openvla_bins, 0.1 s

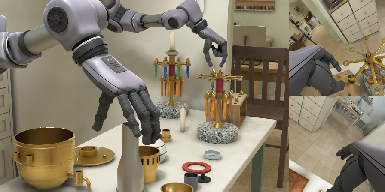R -35 61 804, -1 98 22, 88 11 -45, 96, tips 15 -12 123, 26 105 124, 5 106 125, -16 106 122, -40 102 103. L 267 -122 1675, 2 98 21, -100 0 9, 12, tips 15 -28 124, 22 -66 126, 5 -43 73, -11 -40 66, -27 -38 59. Base. Camera 506, 1 -98 -22

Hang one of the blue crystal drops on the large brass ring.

128 128 128 128 128 128 255 128 128 128 128 128 128 128 128 128 128 128 128 128 128 128 136 137 139 127 137 132 32 128 128 129 128 128 128 128 128 128 128 128 128 128 128 128 128 128 128
